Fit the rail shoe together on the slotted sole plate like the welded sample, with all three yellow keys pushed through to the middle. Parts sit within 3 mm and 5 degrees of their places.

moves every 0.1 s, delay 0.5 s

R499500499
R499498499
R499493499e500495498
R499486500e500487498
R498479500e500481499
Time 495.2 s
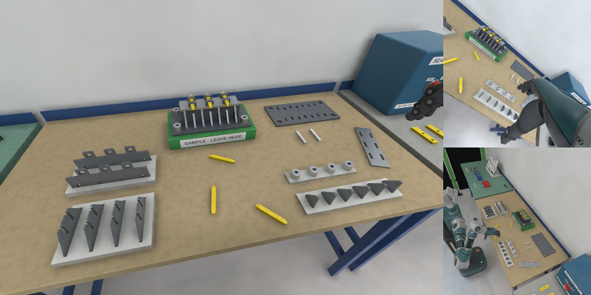C543 R585549311500600499478501598096t515488623i521606624m504606625r487607622l472604602e624563247 E488543

R498474499e500478501
R499471499e500476502
R499474499e500477500
R499477499e500479498
R499476499e500478498
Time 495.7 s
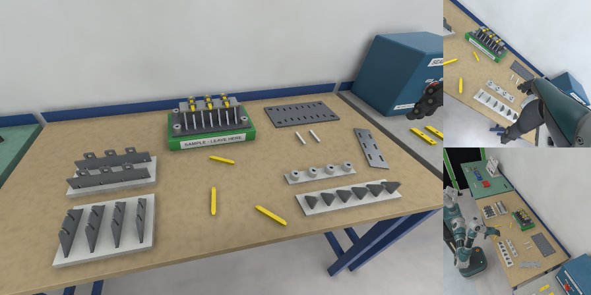C543 R585549311500600499478501598096t515488623i521606624m504606625r487607622l472604602e624562248 E488543

R499476499e500477497
R498475499e500477498
R498475499e500477498
R499475499e500477498
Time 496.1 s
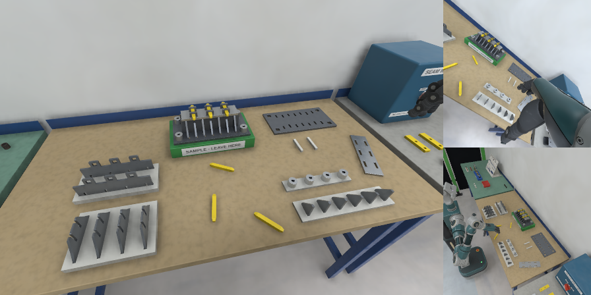C543 R585547311500600499478501598096t515488623i521606624m504606625r487607622l472604602e624561249 E488543

R499477499e500478497
R499477499e500478498
R498479499e500480498
R498480500e500482497
